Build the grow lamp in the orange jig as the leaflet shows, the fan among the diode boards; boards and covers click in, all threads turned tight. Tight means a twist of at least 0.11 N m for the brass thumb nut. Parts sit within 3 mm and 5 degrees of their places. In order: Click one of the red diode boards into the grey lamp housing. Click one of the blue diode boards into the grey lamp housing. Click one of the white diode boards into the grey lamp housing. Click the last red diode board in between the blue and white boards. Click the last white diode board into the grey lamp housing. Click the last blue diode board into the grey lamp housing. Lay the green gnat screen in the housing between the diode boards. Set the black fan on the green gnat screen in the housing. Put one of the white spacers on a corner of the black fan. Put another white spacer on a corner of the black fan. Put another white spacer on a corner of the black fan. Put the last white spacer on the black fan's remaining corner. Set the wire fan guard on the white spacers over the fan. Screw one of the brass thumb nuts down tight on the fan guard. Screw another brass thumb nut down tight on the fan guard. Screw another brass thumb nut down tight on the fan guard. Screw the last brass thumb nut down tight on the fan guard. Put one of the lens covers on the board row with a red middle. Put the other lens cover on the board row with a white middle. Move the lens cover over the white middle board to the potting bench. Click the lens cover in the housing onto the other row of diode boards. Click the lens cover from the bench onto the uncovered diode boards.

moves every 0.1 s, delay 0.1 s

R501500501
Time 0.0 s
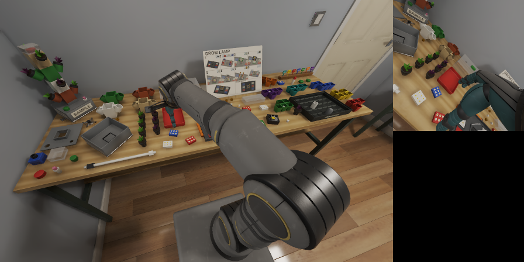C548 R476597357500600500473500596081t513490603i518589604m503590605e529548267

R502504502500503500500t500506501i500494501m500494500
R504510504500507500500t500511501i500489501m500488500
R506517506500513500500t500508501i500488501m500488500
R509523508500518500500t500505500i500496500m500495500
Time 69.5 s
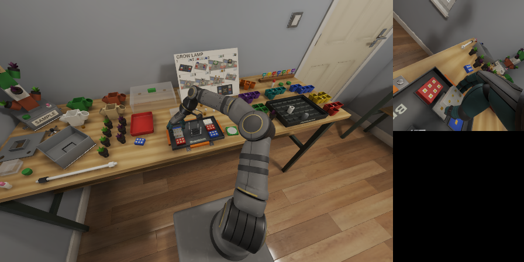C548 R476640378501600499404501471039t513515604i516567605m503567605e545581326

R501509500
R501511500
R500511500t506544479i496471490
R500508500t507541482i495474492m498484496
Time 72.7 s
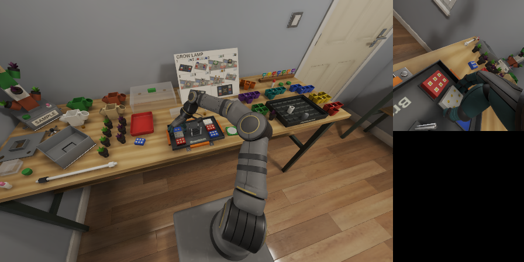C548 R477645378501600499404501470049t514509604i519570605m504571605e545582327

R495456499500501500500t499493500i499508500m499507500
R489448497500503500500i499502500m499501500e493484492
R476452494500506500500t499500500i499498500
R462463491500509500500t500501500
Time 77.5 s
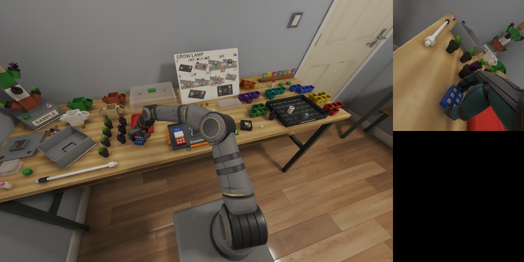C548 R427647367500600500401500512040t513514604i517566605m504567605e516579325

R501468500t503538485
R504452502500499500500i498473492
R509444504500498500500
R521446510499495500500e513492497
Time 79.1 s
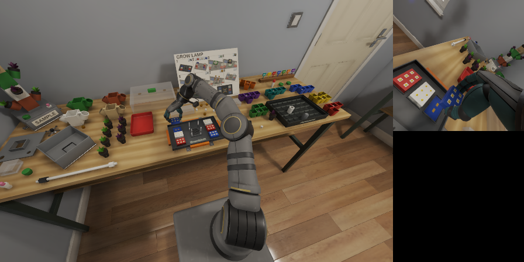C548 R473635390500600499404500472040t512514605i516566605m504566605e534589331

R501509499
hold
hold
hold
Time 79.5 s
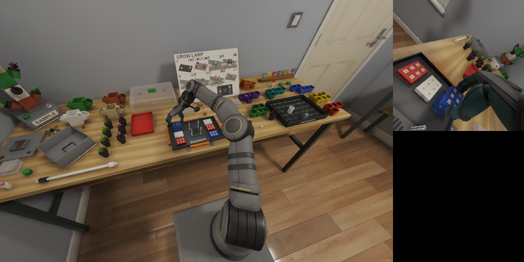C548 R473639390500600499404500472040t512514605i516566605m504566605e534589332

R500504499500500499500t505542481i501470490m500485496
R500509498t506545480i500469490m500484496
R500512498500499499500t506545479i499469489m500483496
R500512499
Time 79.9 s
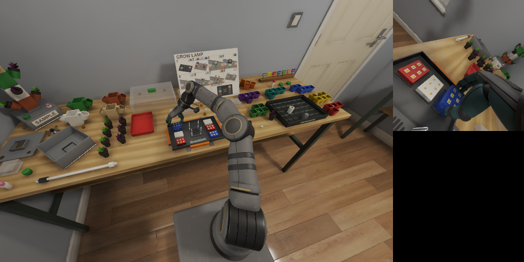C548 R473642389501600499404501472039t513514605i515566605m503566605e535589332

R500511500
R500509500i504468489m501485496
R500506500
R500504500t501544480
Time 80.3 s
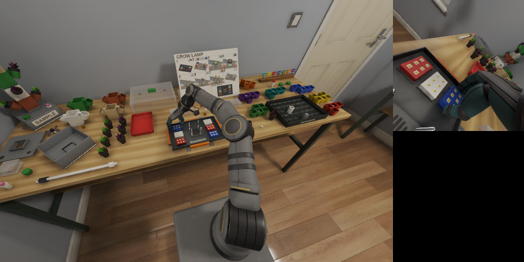C548 R473645389501600499404501471039t515514605i521565605m503566605e535591332

Rt500540483i496474492m501487496
R501503500t502536488i494479495m500488497
R500507500t504531491i494484496m499490497
R500511500t505528493i497485497m499491498
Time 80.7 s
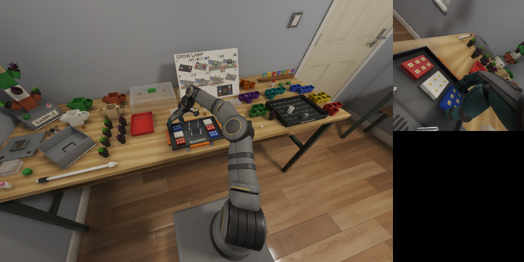C548 R473646389501600500404501471040t510513604i519564605m504566605e535591332

R500516500t505527493
R501519500t505533490i499480495m500490498
R501518500499500499500t506545481i499471490m501485496
Rt506546480i499470490m501484496
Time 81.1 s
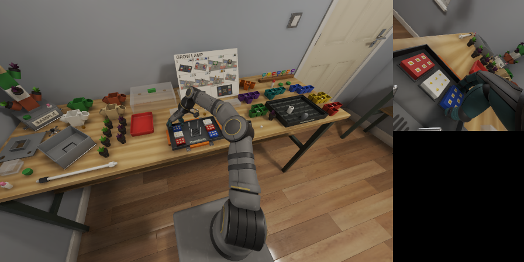C547 R472647390500600500404500472040t512513604i518564605m503566604e534592333

hold
Rt506546479
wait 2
R501511500
R501505500
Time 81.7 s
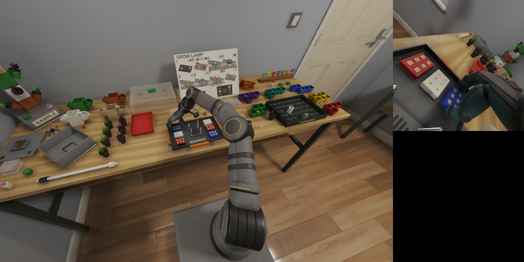C548 R472647390500600500404500472039t512513604i520564605m504565604e534592333

R501501500
R501498499
R501497499
hold
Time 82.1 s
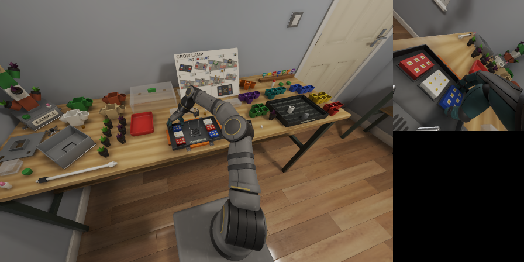C548 R473647389501600499404501472039t513513604i520565605m504566605e535591332

hold
R501499500t503536488i497476494m500487497
Rt501513498i499492499m500496499
Rt500499500i500501500m500501500
Rt500499500i501501500m500501500
R500498500t500499500i501502500m500502500
R500495500t500498500i501502500m500502500
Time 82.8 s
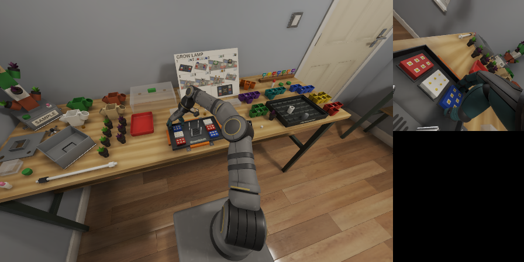C548 R473647389501600499404501472044t513511604i520567605m504568605e535591332

R500483499t500494500i500505500m500505500e501497499
R501469499t500490500i499510500m500510500
R505454500500503500500t500487500i498514500m500515500
R510446500500506500500t500489500i498512500m500513500
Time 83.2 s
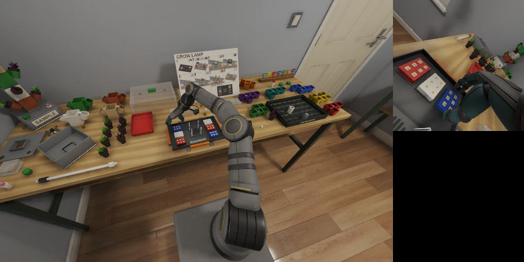C548 R473639389501600499404501472058t512504604i520574606m504575605e534588331

R520451500500512500500i498506500m500507500
R529465499500518500500t500498500m500501500
R534481499500522501500
R535492499500523501500
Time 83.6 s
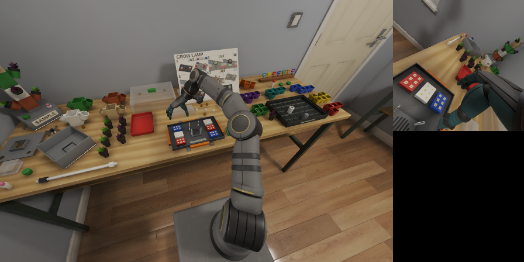C548 R481623389501600499401501488076t512495604i518583606m504584605e542578325

R536498499500522501500m500499500
R536500499500522500500
R536500499500522500500
R535500500500522500500
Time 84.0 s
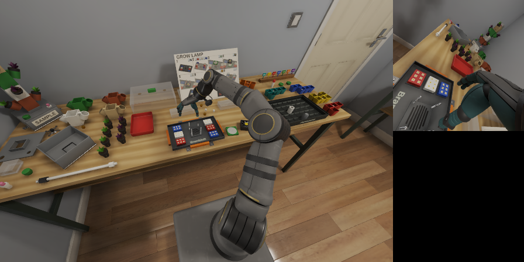C548 R494622389500600499401500517075t512496604i518583606m504583605e552570315

R535500500500522500500
R535500500500523500500
R536500499500523500500
R535499499500522500500
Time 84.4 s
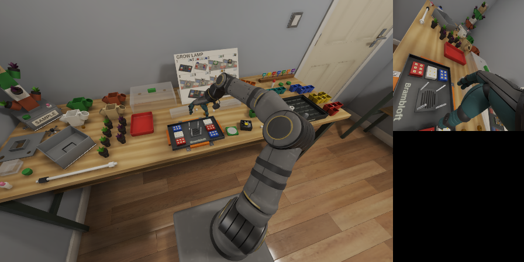C548 R506622389500600499411500545075t512496604i518583606m504583605e555563305

R535499500501522500500
R535500500501522500500
R536500499500523500500
R535500499500523500500
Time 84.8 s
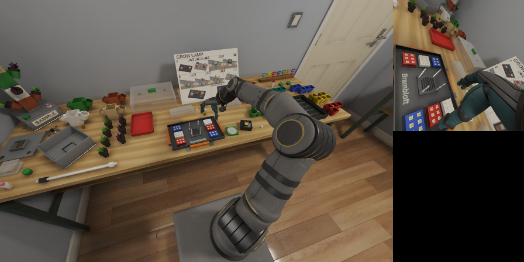C548 R519622389499600500427499568075t512496604i518583606m504583605e555558297

R535500500500522500500
R535500500501522500500
R536500500500522500500
R535499499500523500500
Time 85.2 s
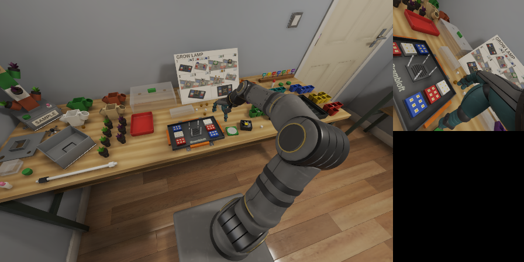C548 R532622388499600501449499586075t512496604i518583606m504583605e552555291

R534500499500522500500
R533502500501522499500
R528508500501518499500
R521512500500514499500
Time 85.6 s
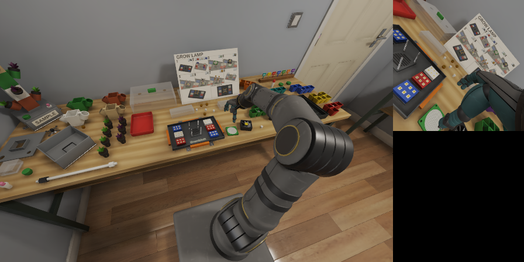C548 R545623388500600502475498597075t512496604i518583606m504583605e548553288

R512510500500508500500
R505505500
hold
hold
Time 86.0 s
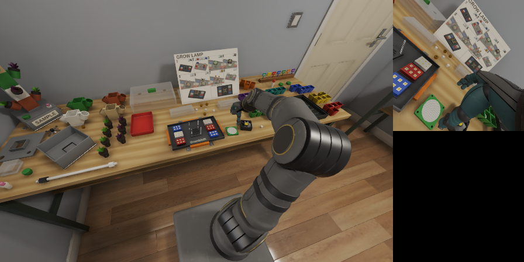C548 R549626388500600502485498599075t512496604i518583606m504583605e548553289

hold
R500500501
R500502501
R500512500500501500500
R500524499
R500538498499502500500
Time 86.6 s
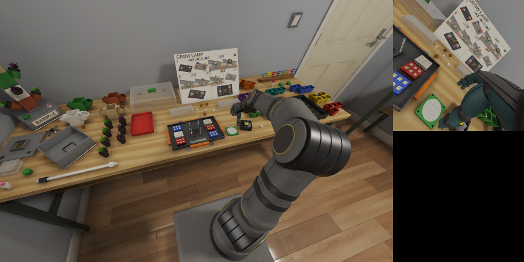C548 R549630388500600502485498599075t512496604i518583606m504583605e549553290

R500545499499502500500
R500543499500502500500
R500536499
R500526499
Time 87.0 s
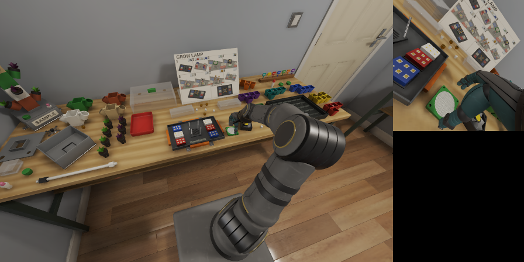C548 R549643387500600502488498599074t512496604i518583606m504583605e552556294

R500518500
R500510501
hold
hold
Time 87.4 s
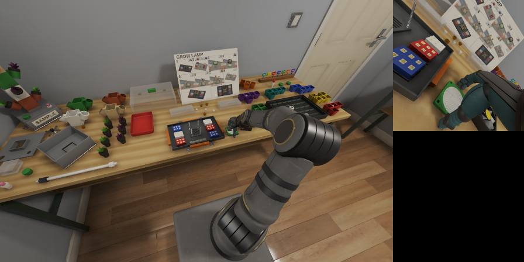C548 R549649388500600502488498599075t512495604i518583606m504582605e553558297

Rt500504500i500498499m500497500
R501501499499501501500t500509500i500493499m500492500
Rt500513500i500489499m500488500
Rt500514500i500489500m500488500
Rt501506500i500497500m500499500
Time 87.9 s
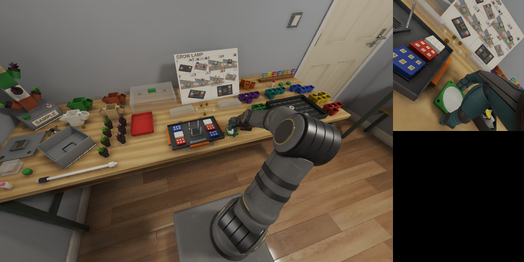C548 R549649387499600501489499599058t512503604i518573605m504574605e553558297

Rt501510500i500495500m500499500
Rt501514500i500493500m500498500
Rm500497500
Rt501514500i500492500m500495500
R500500501i499491500
R500489501
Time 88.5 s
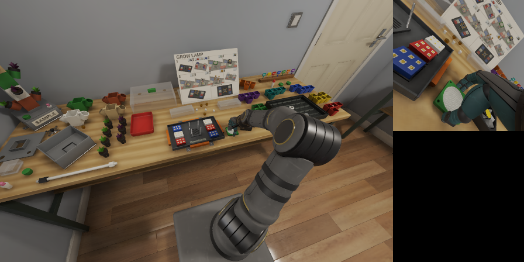C548 R549649387499600501489499599056t512504604i518572605m504573605e553558297

R500474501
R498457500
R493448499500499500500e486487479
R482448499500498500500
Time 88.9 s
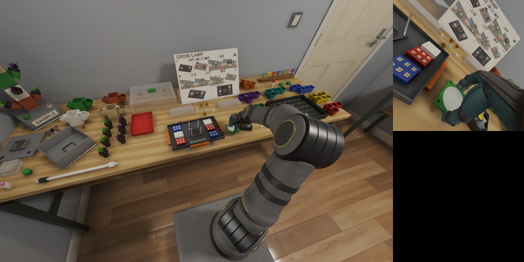C548 R549639387499600501489499599056t512505604i517572605m504573605e549554291

R471454499500497500500
R457469499500496500500
R447484498500495500500
R441495497500494500500
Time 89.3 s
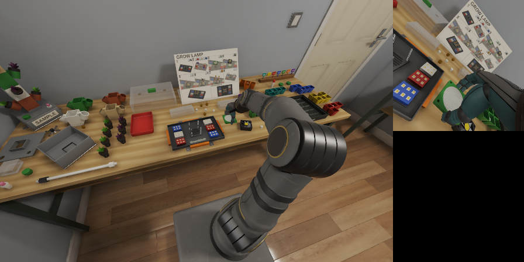C548 R537624387499600502485498599056t512505604i517572605m504573605e541551287

R440499497500494500500
R440500497500494500500
R441502498500494501500
R444505498500495501500
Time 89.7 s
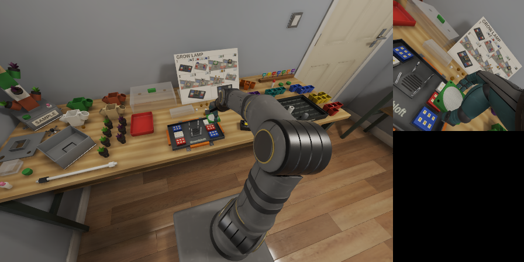C548 R515623385500600502477498597056t512505604i517572605m504573605e536550288

R450511498500495501500
R465517499
R480521499500498500500
R493517500
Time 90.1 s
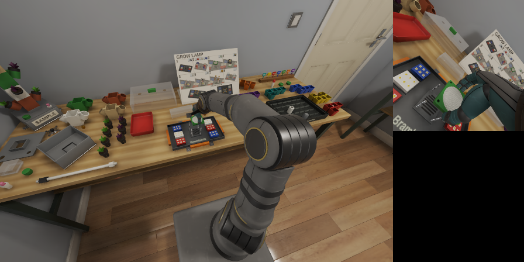C548 R499628385499600501472498596056t512505604i517572605m504573605e535551292

R498510500
R501503501
hold
Rt500513500i500491500
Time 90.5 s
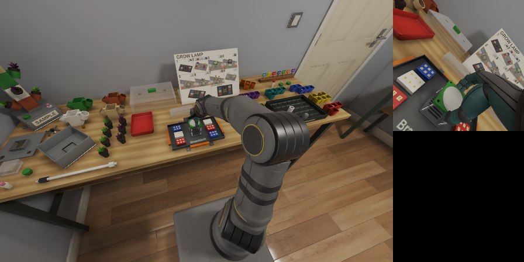C548 R498631385499600502472498596056t512505604i517572605m504573605e534552293

hold
hold
R501502500501500500500
R501503501
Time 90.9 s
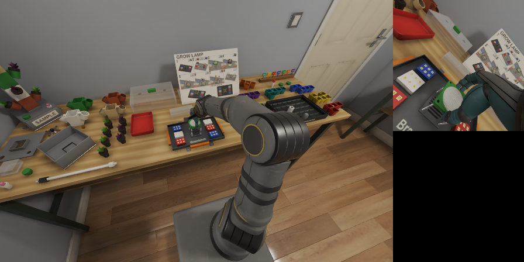C548 R498631385499600502472498596056t512505604i518572605m504573605e534552293

R501504501501499501500
R501504501
R501504500
R500504500
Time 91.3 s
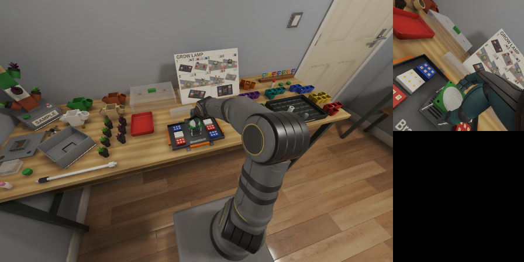C548 R498633385498600503471497596056t512505604i518572605m504573605e535552294

R500503500
hold
hold
hold
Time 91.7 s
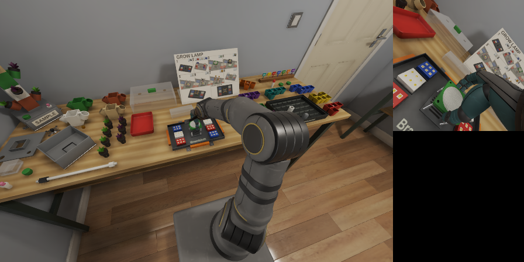C548 R498634385498600503471497596056t512504604i518572605m504573605e535552294

R501509501
R501519501
R501528501500501500500
R501529500
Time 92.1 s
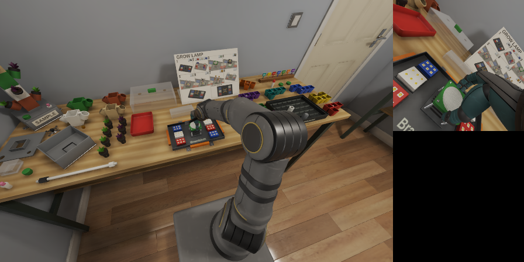C548 R498638385498600503471497596056t512504605i518572605m504573605e534553297

R500525500
R500517500
R501509501
R501503500499500499500
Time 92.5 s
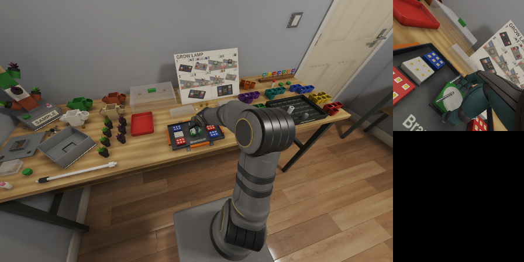C548 R498646385498600503472497596056t512504605i518572605m504573605e532554300

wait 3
R501501501t500507500i500496500m500498500
Rt500499500i500499500m500499500
Ri500501500m500501500
R501498501t500499500i500502500m500502500
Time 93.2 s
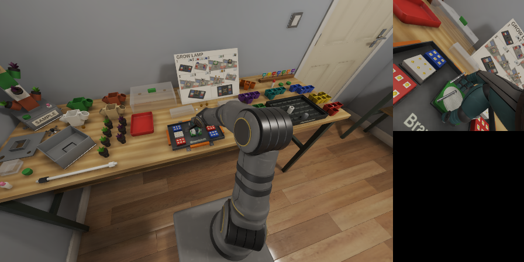C548 R498647385499600502472498596058t512503604i518573605m504573605e532555300

R501486500t500498500i500503500m500503500
R501471500t500498500i500503500m500503500
R506456501500501501500t500493500i500508500m500508500
R513450502500502501500t500495500e510492477
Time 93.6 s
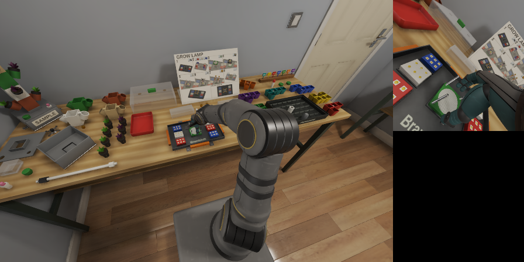C548 R499638385499600502472498596065t512500604i518577606m504577605e534553296

R527454504500504500500e509493478
R540463507500506500500
R552477509499508500500
R558489510499509500500
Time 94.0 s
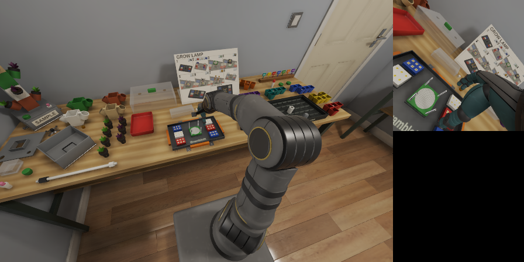C548 R512624387499600502479498598074t512496604i518582605m503582605e537551289

R561497510499510500500
R561500510499510500500
R561500510500510499500
R561500510500510499500
